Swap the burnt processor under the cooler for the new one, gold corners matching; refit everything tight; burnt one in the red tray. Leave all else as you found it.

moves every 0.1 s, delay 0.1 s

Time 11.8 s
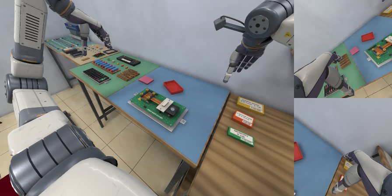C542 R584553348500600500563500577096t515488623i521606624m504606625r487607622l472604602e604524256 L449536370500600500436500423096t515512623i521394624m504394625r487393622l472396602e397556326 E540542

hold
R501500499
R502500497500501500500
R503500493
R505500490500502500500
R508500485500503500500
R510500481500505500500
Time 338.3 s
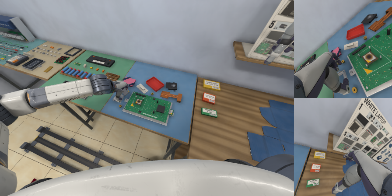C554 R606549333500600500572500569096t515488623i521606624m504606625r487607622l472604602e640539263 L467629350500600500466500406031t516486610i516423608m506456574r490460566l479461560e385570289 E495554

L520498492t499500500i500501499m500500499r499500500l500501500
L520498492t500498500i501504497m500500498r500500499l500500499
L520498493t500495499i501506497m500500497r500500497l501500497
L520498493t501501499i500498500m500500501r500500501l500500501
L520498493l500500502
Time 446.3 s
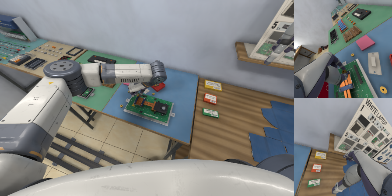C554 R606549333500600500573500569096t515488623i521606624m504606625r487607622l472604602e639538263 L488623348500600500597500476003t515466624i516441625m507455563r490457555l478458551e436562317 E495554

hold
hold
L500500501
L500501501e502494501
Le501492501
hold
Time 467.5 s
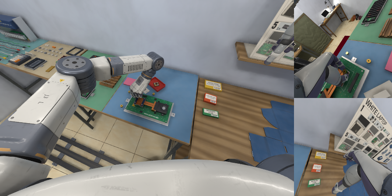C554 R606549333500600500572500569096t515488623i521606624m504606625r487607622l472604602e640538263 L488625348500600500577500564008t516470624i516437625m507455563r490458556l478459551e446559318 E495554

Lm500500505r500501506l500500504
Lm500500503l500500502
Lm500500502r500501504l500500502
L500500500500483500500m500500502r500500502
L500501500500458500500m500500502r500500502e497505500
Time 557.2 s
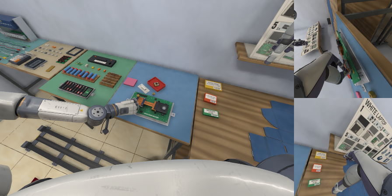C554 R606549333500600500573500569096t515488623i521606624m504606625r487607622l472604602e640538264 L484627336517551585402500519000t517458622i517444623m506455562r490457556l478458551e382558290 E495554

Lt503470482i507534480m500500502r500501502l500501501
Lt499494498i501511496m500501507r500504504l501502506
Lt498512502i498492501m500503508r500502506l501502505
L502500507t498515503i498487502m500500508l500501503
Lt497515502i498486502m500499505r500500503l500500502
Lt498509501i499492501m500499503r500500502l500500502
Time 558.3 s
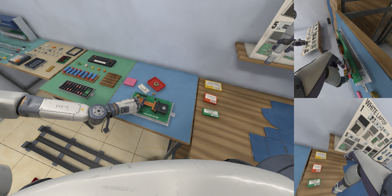C554 R606549333500600500572500569096t515488623i521606624m504606625r487607622l472604602e640538263 L484626337517550585402500519013t515473624i515433625m506457574r490460565l478461559e383558290 E495554

L506481505495490500500
Re500500500 L515483509489477500500e536472534
Re500500500 L521489515483465500500e556476546
L526495520479456498500e570485548
Re500501501 L527499522478451494500e568498539
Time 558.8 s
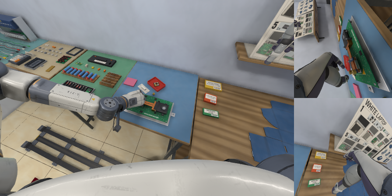C554 R606549333500600500573500569096t515488623i521606624m504606625r487607622l472604602e640538263 L489619341489564576401501484013t515473624i515433625m506457574r490460566l478461559e395548301 E495554

L527500523478449489500e562511531
L526501523479448486500e556517522
L524503523482448482500e548524515
Re500500499 L523506523486449480500e541529509
L522509523491449478500e536533505
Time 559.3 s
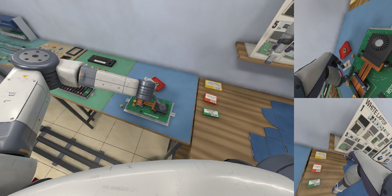C554 R606548333500600500572500569096t515488623i521606624m504606625r487607622l472604602e639538264 L500620350462590523448500414013t515473624i515433625m506457574r490460566l478461559e423551315 E495554

L520512523495449477500e534531502
L518514520499451477500
L517512518502455478500
L513510513504465483500
L508507509504477489500
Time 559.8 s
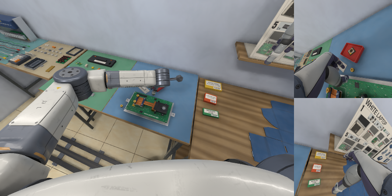C554 R606549333500600500573500569096t515488623i521606624m504606625r487607622l472604602e639538263 L511627359493600497527499404013t515473624i515433625m506457574r490460566l478461559e439568316 E495554

L504503504503489495500
L501501501501496498500
hold
L500500500
hold
L500501500
L500503500
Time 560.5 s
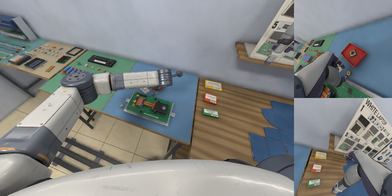C554 R606549333500600500572500569096t515488623i521606624m504606625r487607622l472604602e640538263 L512628361500600500542499409013t515473624i515433625m506457574r490460566l478461559e443572315 E495554

L500508500
L501512500501500501500
L501515500e503503499
L500515500
L499513500
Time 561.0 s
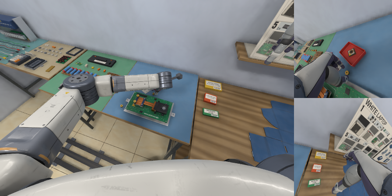C554 R606549333500600500572500569096t515488623i521606624m504606625r487607622l472604602e640538263 L513633361499600500541501409013t515473624i515433625m506457574r490460566l478461559e444574315 E495554

L500510500
hold
hold
hold
Lt500495500i500505500
hold
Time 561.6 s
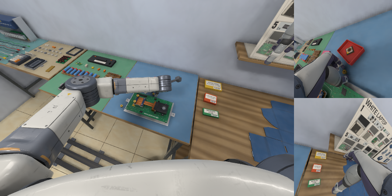C554 R606549333500600500572500569096t515488623i521606624m504606625r487607622l472604602e640538263 L513636361499600500541501409013t515473624i515433625m506457574r490460566l478461559e444575314 E495554

Lt500495500i500505500
L500501500t500495500i501505500
Lt500495500i501505500
Lt500499500i500502500
Lt501495498i501505498
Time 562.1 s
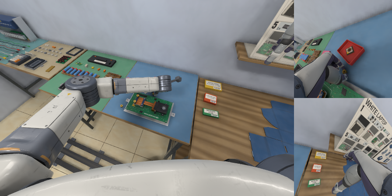C554 R606549333500600500572500569096t515488623i521606624m504606625r487607622l472604602e640538263 L513636361499600501541501409004t515467625i516440626m506457574r490460566l478461559e444575314 E495554

Lt501491497i501509497m500500497r500500497l501500498
Lt502488496i502511496
Lt501488496m500500497r500500497l501500497
L500499500i502511496m500500497r500500497
L500496500m500500497r500500497l500500498
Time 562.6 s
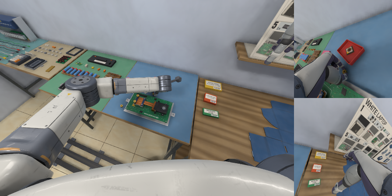C554 R606549333500600500572500569096t515488623i521606624m504606625r487607622l472604602e640538263 L513637361499600500541501409002t515466624i516441625m506456571r490460563l479461557e444575314 E495554

L500491501m500500497r500500497l500500498
L500486501
L500485500m500500497r500499497l500499498
L500488500
L500493500m500500497l500499498
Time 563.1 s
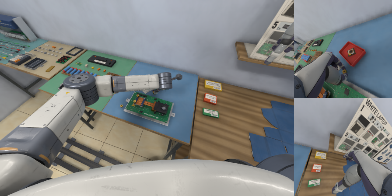C554 R606549333500600500572500569096t515488623i521606624m504606625r487607622l472604602e640538263 L513632361499600501541501409002t515466624i516441625m507456567r491460559l479460554e443574315 E495554

Lm500500497r499499499
L500499500
Lm500499499r499499499l500499499
hold
L500499499500499500500
L497497496500495500500r500499499
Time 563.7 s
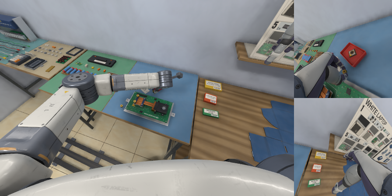C554 R606549333500600500572500569096t515488623i521606624m504606625r487607622l472604602e640538263 L513630361499600500541501409002t515466624i516441625m507456563r490458557l478459551e443573315 E495554

L493493492500488499500
L486488484500475499500e503500500
L480483477499463500500e506488503
L476481471499456500500e506479505
L474483471500454500500e503472506
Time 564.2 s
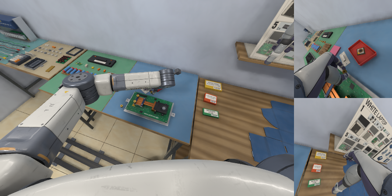C554 R606549333500600500572500569096t515488623i521606624m504606625r487607622l472604602e640538263 L508626355501600500567500426002t515466624i516441625m507455563r490457556l478458551e444572315 E495554

L478491475500461500500e501473505
L483498482499470501500e503477504
L491503490499483501500t502489497e503488502
L496504496499492500500e500499500
L499503499499498500500e501501500
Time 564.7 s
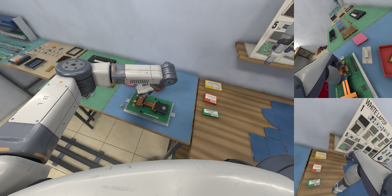C554 R606549333500600500572500569096t515488623i521606624m504606625r487607622l472604602e640538263 L498622345500600501597500474002t515466624i516441625m507455563r490457556l478458551e445561317 E495554

Le501501500
hold
hold
L501502500
L501505500
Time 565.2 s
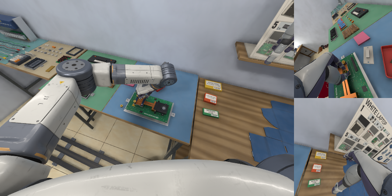C554 R606549333500600500572500569096t515488623i521606624m504606625r487607622l472604602e640538263 L498623345500600500597500476003t516466624i516441625m507455563r490457556l478458551e445561317 E495554

L500506499
L500505500
hold
L500501500
hold
hold
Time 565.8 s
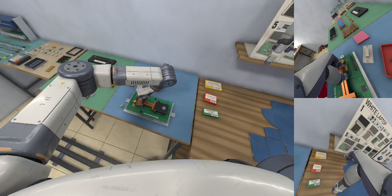C554 R606549333500600500572500569096t515488623i521606624m504606625r487607622l472604602e640538263 L498625345500600500597500476003t516466624i516441625m507455563r490457556l478458551e445563317 E495554

hold
L500500500500525500500e489479502
L500500500500550500500e475467502
L500500500500564500500
L500501500500565500500
L500501500500566500500
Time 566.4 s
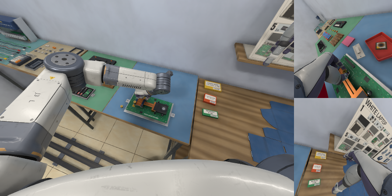C554 R606550333500600500573500569096t515488623i521606624m504606625r487607622l472604602e640539263 L498627345500600500572500431002t516466624i516441625m507455563r490457556l478458551e437555318 E495554

L500501500500566500500
L500500500500566500500e448483484
L500500499500565499500e455481483
L500500499500560499500
L500500499499553499500
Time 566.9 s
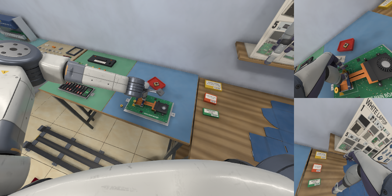C554 R606548333500600500572500569096t515488623i521606624m504606625r487607622l472604602e640538263 L498624345499600500469500405002t517465624i516441625m507455563r490457556l478458551e414544312 E495554

L500501499499545499500e499470495
L501500500500534499500
L501500500500524500500
L500501500500519500500e511483501
L500500501500519500500e499505501
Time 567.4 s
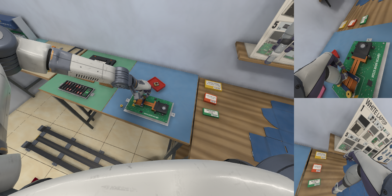C554 R606549333500600500572500569096t515488623i521606624m504606625r487607622l472604602e639538263 L498625344500600501417500445002t516465624i516440625m507455563r490457556l478458551e412531309 E495554

L501501501500519500500
L500501500499520500500e479542498
L500501500500525500500e480556497
L500501500500533500500e488568497
L500501500500540500500e500567498
